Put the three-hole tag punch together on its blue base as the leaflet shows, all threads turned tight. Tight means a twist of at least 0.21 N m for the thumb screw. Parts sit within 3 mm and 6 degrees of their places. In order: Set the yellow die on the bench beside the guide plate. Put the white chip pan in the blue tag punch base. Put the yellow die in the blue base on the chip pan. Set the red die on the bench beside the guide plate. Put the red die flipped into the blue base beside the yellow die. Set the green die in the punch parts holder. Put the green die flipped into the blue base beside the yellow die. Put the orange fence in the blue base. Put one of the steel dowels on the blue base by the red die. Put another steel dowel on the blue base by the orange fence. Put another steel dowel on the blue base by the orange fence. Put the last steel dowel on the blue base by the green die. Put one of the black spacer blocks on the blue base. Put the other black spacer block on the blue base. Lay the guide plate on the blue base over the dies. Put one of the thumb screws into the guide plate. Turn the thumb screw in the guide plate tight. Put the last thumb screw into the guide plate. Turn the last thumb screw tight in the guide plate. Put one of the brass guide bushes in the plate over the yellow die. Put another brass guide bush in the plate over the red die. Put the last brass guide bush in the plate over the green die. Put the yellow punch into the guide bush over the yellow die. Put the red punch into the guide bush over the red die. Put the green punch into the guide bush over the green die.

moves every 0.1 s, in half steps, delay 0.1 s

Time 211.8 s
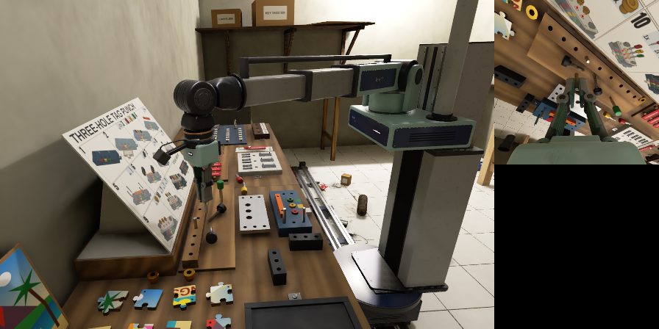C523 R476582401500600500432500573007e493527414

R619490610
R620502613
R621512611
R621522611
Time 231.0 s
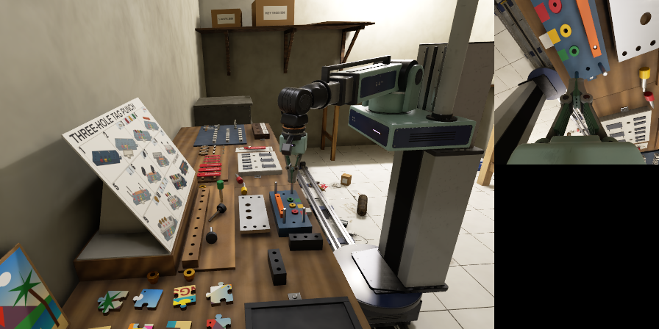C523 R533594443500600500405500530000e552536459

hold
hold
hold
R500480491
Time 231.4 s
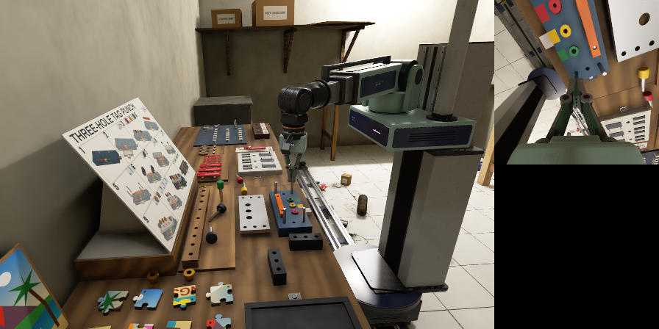C523 R532594443500600500405500530000e552536459

R500460478500504500538
R501446446500520500500
R500446417500542500500
R499454392500562500500
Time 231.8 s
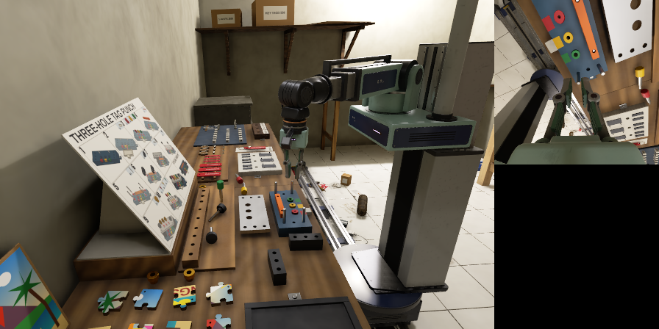C523 R533588439500600500406500535028e552532456

R498466382500576500500
R498478380500582500500
R499488383498586499500
R499500383498588499500
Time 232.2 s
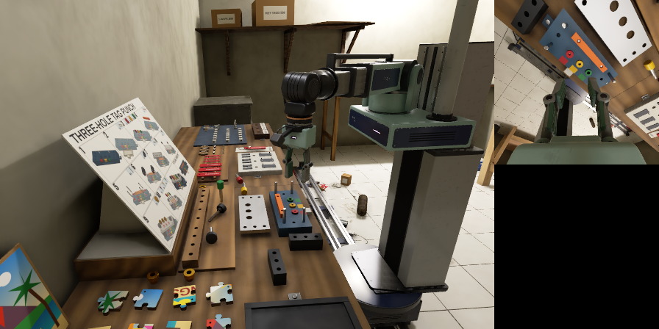C523 R532583421500600501427499568038e551527440

R499510383498590499500
R498526385500588500500
R499542387500584500500
R501568397500576500500
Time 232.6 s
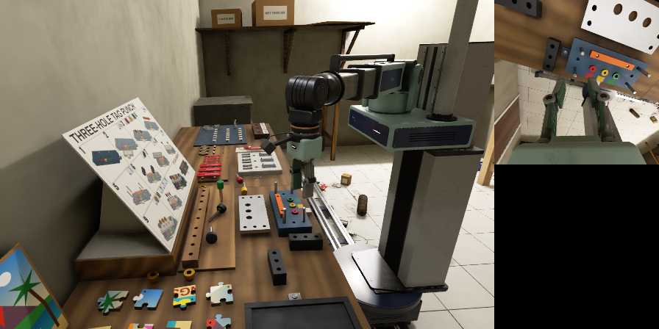C523 R532584403500600501467499594038e549527423

R501586411498564499500
R501592437498542499500
R500580464
R501554485
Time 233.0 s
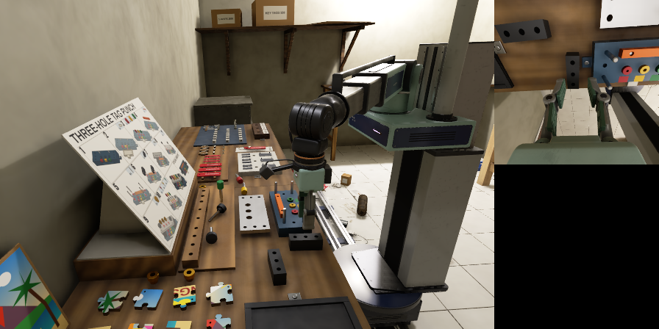C523 R532597389500600501499499600038e548537409

R500530496
hold
hold
R500500500
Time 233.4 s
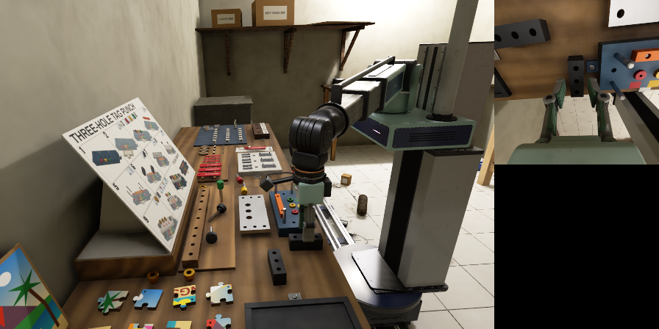C523 R532602388500600500501500600038e547543408

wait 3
R500506500
R500514500
R500522500
R500526500
R500526500
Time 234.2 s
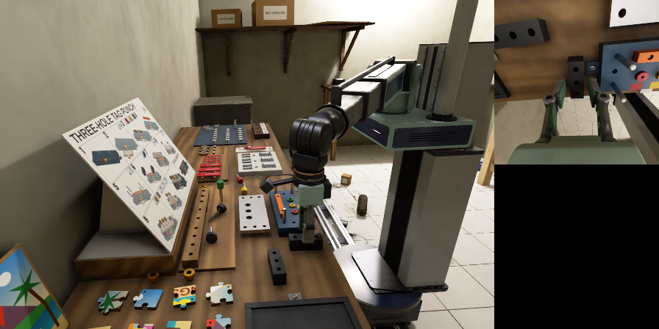C523 R533604388500600500501500600038e547545408

R500522500
hold
hold
R500502500
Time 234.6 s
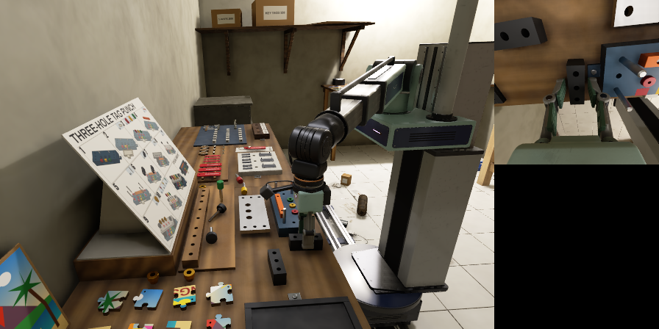C523 R533608388500600500501500600038e547548408

R500500500500502500480
hold
R500500500
hold
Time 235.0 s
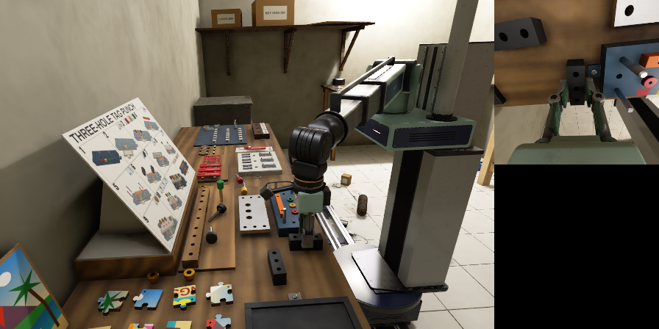C523 R533608388500600500501500600025e547548408

hold
hold
hold
R500500500500500500490
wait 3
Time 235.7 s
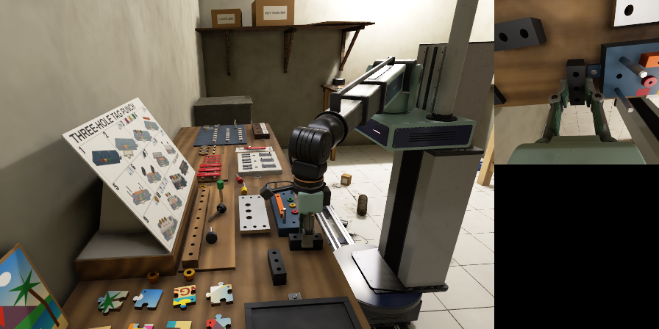C523 R533608388500600500501500600025e547548408

hold
R500478500
R498454504500498500500
R496414516500496500500
R492388534500494500500
R483386563500492500500
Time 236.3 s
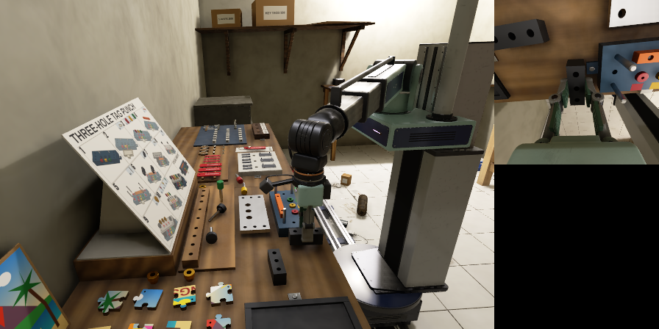C523 R532602389500600500501500600025e547543408

R478406587500492500500
R477452585
R483494563500496500500
R491514536
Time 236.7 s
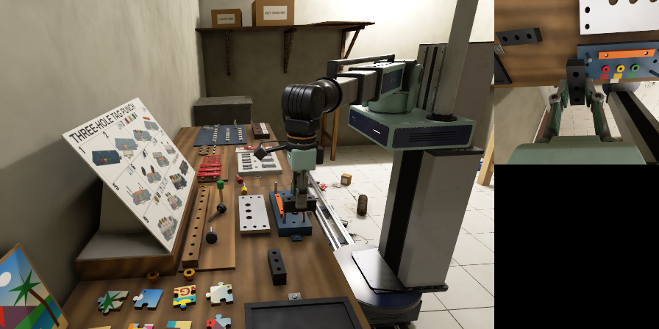C523 R529586400500600500497500600025e545530419

R494514515502498501500
hold
hold
hold
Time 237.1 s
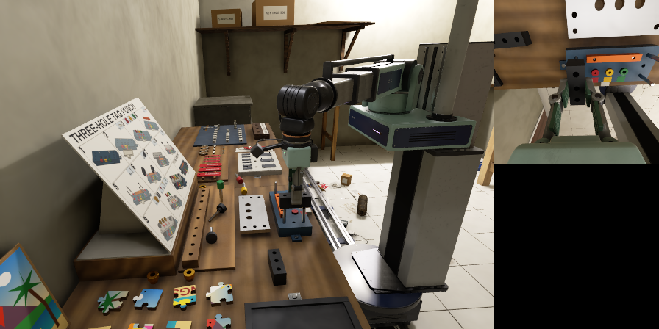C523 R528588404500600500496500600025e545531423

hold
R502504501
R502510501499500502500
R502512501
R500510500
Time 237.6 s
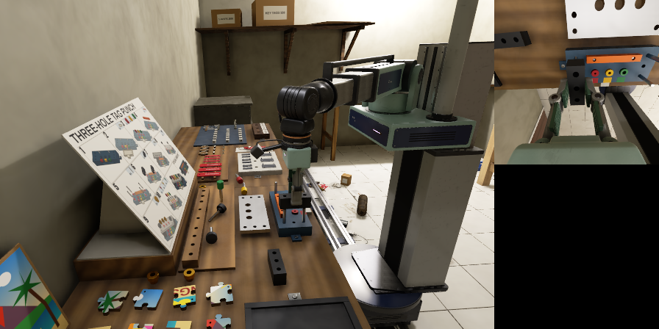C523 R528589404500600500495500600025e545532423

R500508500
R500506500
R500504500
hold
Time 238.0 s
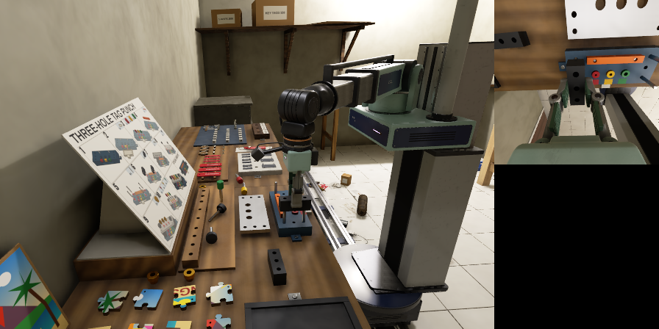C523 R528591404499600500495500600025e545533423

hold
hold
R500506500
R500512500
R500520500
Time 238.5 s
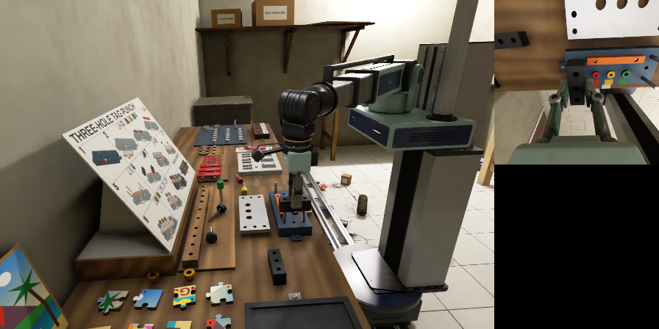C523 R528591404499600500495500600025e545534423

R500526500
R500530500
R500532500
R500532500
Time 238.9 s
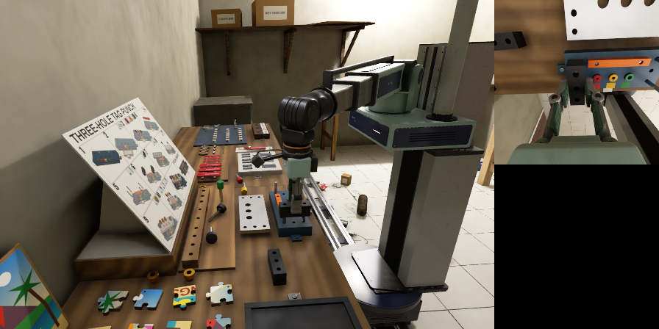C523 R528595404499600500495500600025e545537423

R500530500
R500526500
R500518500500500500510
R500510500500500500509
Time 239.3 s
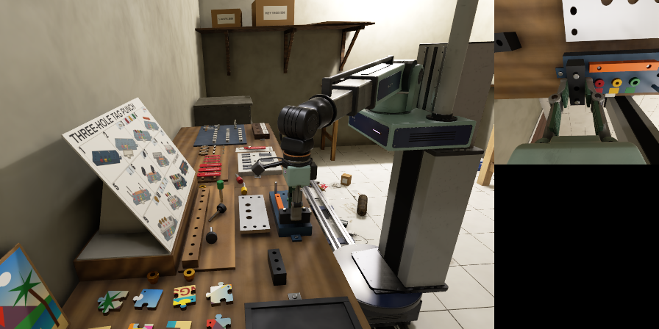C523 R528600404499600500495500600025e545541423

R500504500
hold
hold
hold
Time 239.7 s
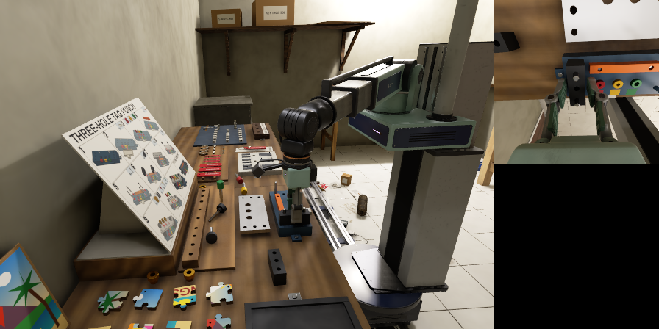C523 R528601404499600500495500600034e545542423

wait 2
R500480500
R500460500
R499438497500504500500
R497432492500512500504
R488442471500532500500
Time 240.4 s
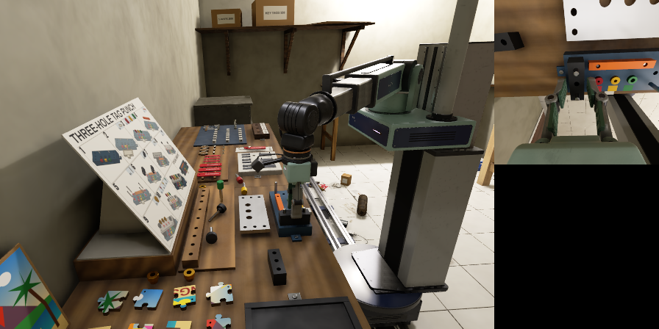C523 R528596404499600500496500600034e545538423

R478460451500554500500
R470478431500574500500
R468490423500584500500
R467500420500590500500
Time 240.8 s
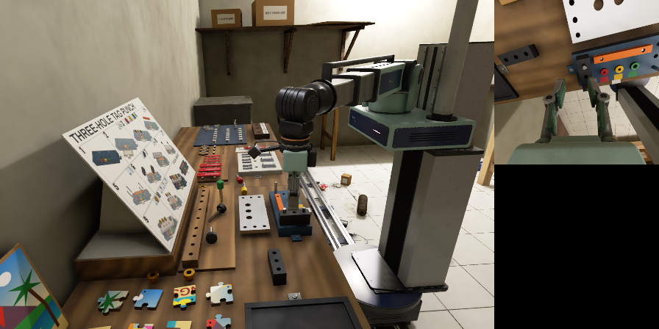C523 R526588398499600500519500598038e543531417

R469506421500592500500
R468512423500592500500
R467518425498592499500
R469524425498592499500
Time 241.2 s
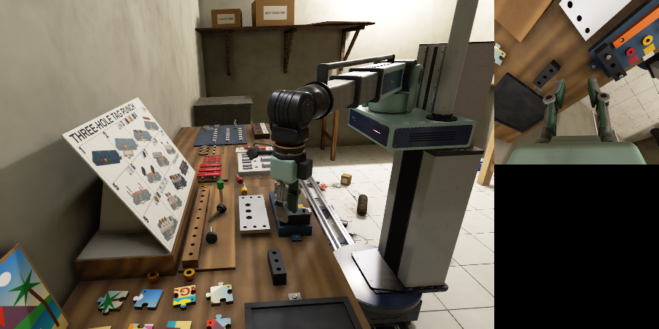C523 R521589386499600501563500578038e537532404

R469532425498592499500
R472544432500588500500
R475554440500580500500
R483556458500562500500
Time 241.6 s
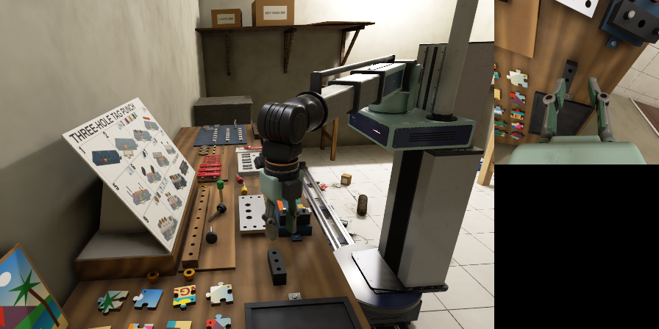C523 R516593374500600500592500538038e531536393

R489552474499544502500
R495534488
hold
hold
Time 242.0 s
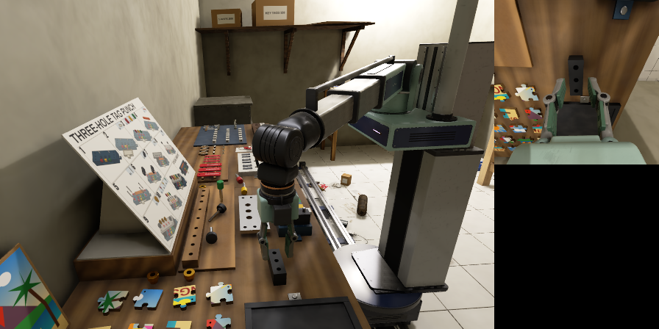C523 R513601368500600501599500510038e529543388

hold
hold
R500506500
R500514500
R500522500
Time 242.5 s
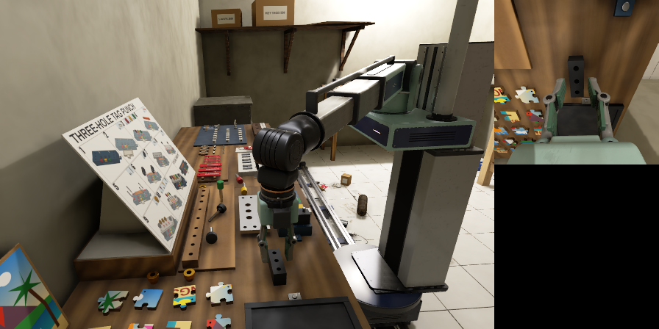C523 R513603368499600500600500509038e529544388

R500528500
R500526500
R500522500
hold
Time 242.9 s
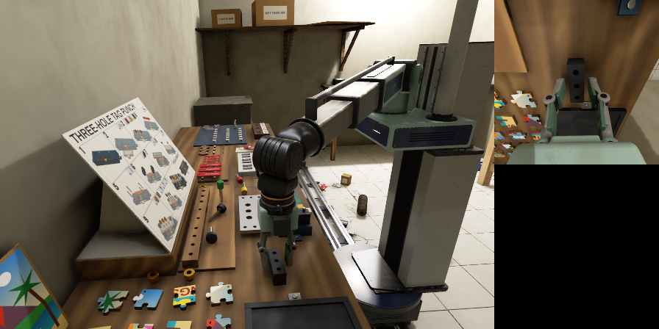C523 R513607368500600500600500509038e529547388

hold
hold
R500500500500500500480
hold
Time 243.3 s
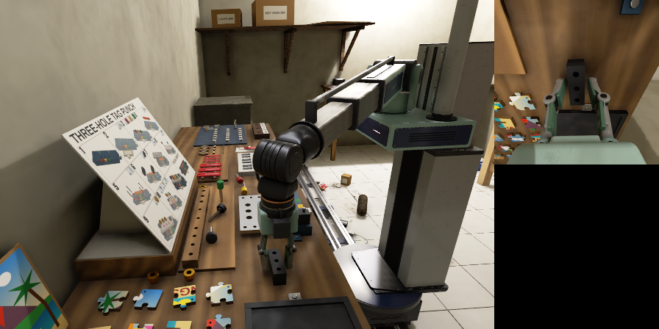C523 R513608368499600500600501509038e529548388

hold
hold
hold
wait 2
R500500500500500500490
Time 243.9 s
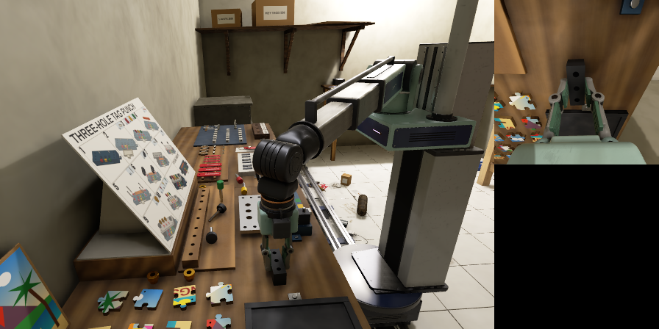C523 R513608368499600500600500509025e529548388

hold
hold
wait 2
R501482503500498500500
R501460507500492500500
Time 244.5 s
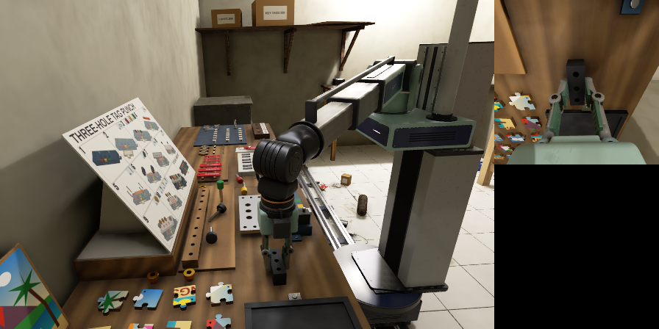C523 R513608368499600500600500509025e529548388

R505434525500476500500
R508418549500462500500
R513420576500448500500
R518430597501440498500
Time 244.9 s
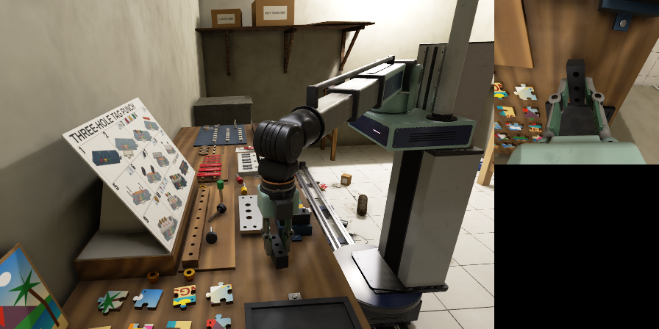C523 R514598373499600500598501522025e530541391

R520444609501434498500
R521456616501432498500
R522464619500430500500
R524472620500430500500
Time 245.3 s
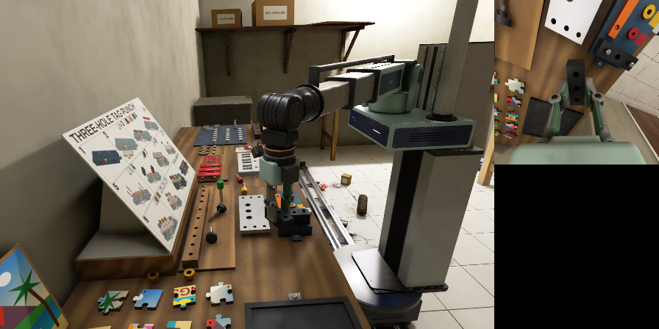C523 R517589390500600500584500554025e533533406

R523478622500430500500
R523482622500430500500
R523486622502430501500
R523488622502430501500
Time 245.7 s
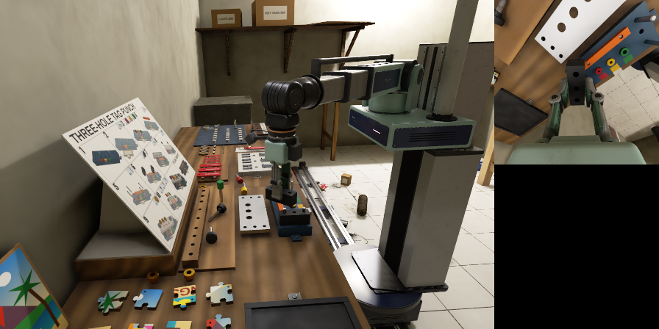C523 R520586409500600499558500582025e537529424

R524492625502430501500
R523496626500432500500
R523504626500434500500
R521510616500440500500
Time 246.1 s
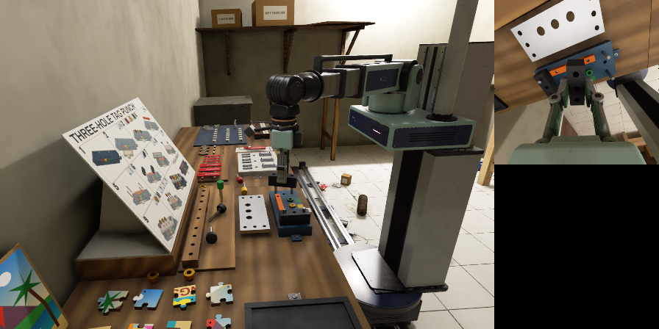C523 R524584428500600500524501597025e542528442

R517520590502452501500
R511524557502466501500
R505520530502480501500
hold
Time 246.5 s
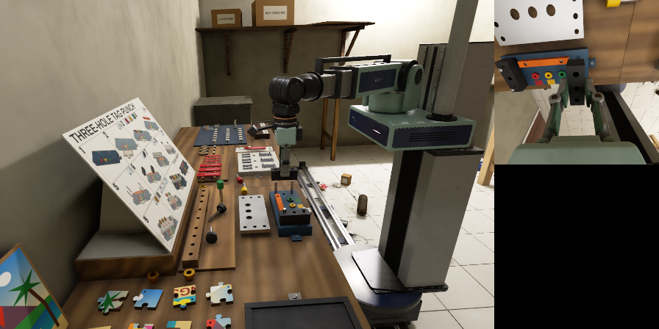C523 R526587442499600500498500600025e546530457

hold
hold
hold
R502506501501498498500
R502510501
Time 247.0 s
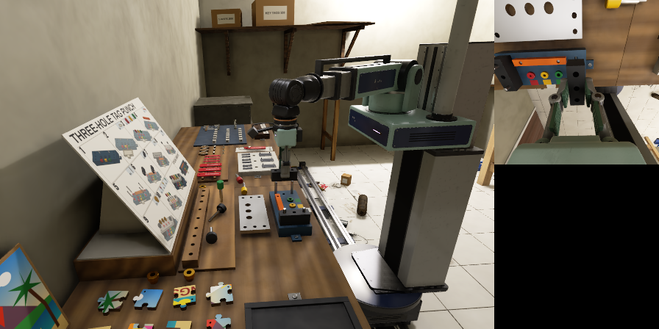C523 R526588443499600500496500600025e547531458

R502512501
R500510500
R500508500
R500506500
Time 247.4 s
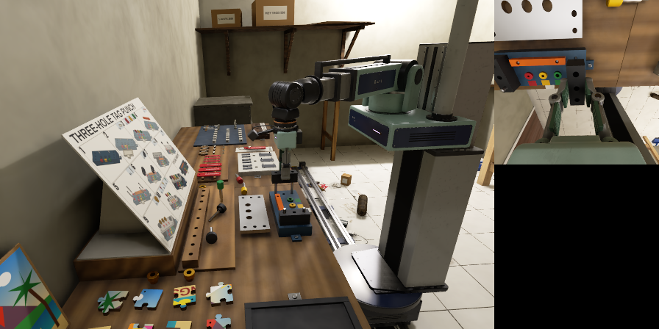C523 R527590443500600500495500600025e547533458

R500504500
hold
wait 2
R500506500
R500512500
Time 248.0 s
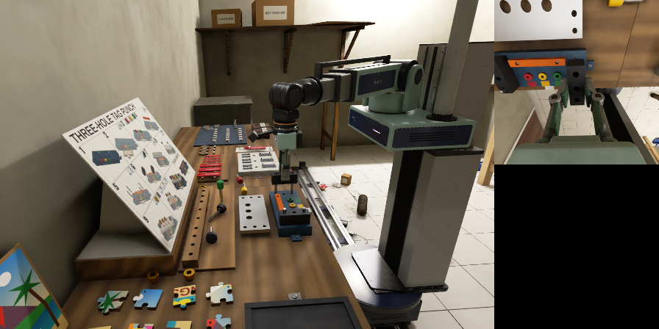C523 R527591443500600500495500600025e547533458

R500520500
R500526500
R500530500
R500532500
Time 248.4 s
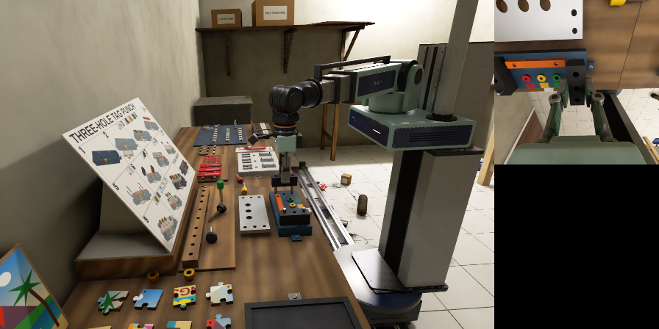C523 R527593443500600500495500600025e546535458

R500530500
R500530500
R500526500
R500518500500500500510
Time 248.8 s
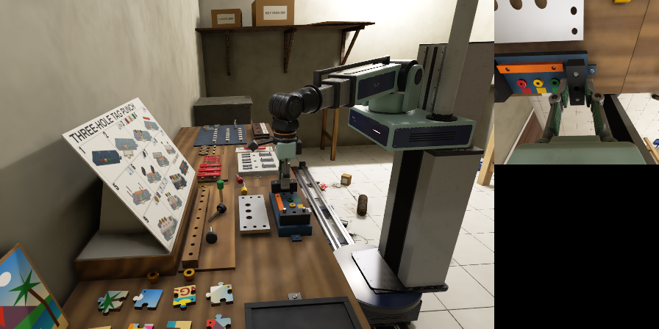C523 R526598443500600500495500600025e546540458

R500510500500500500509
hold
hold
hold
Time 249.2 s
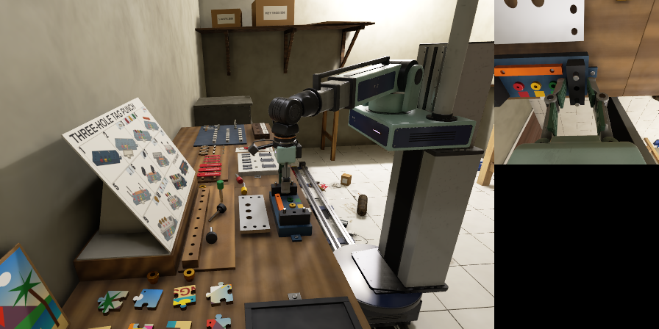C523 R527601443500600500495500600035e546541458

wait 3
R500484500
R498466499500498500500
R489446490500490500500
R478436482500478500540
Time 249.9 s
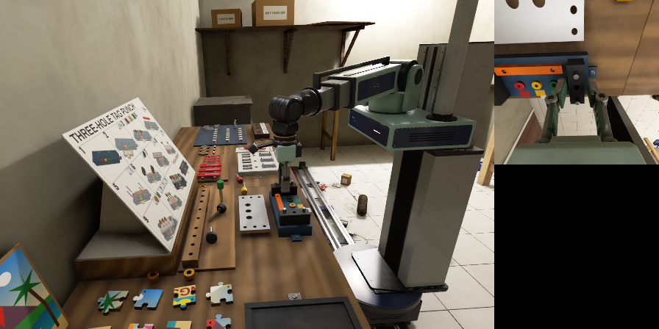C523 R526599443500600500495500600034e546540458

R465440468500454500540
R455450461500432500540
R450464457500416500540
R448476457500408500529
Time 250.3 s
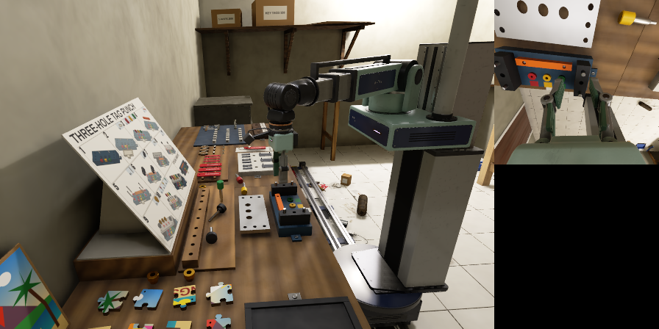C523 R522590439500600500475500597054e542532454

R448488457500404500500
R448498457500404500500
R450508457500402500500
R451518459500402500500
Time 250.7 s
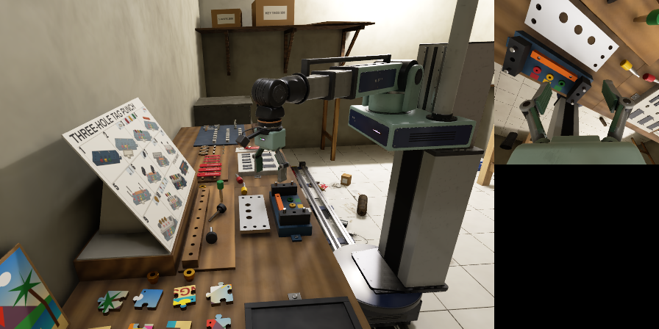C523 R514587432500600500431500573083e534530447

R453530460500404500500
R456544464500406500500
R461562467500416500500
R467574472500428500500
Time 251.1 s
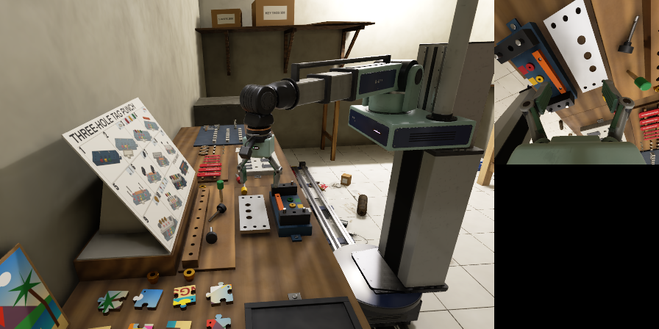C523 R507591426500600500404500529083e526533441

R478576482500452500500
R487566491500472500500
R495546497
R498524499
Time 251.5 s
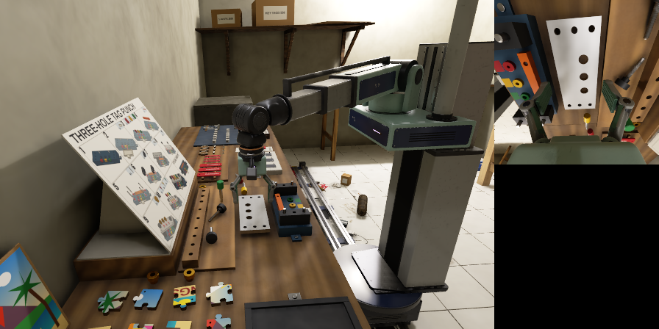C523 R502602422500600501400500497083e522543437

hold
hold
hold
R500506500500502500505
R499514502
